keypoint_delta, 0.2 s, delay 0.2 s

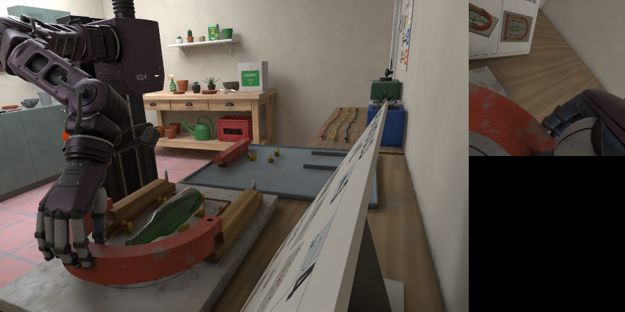R -203 225 350, -1 100 0, -13 0 -99, 22, tips 15 26 107, 19 62 108, 3 59 109, -11 52 104, -23 69 92. Base. Camera 321, -2 29 96, 100 6 0

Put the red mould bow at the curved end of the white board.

R501509500496499484500499514t497528490i499491499m501490497r502491497l500500500 B500500500
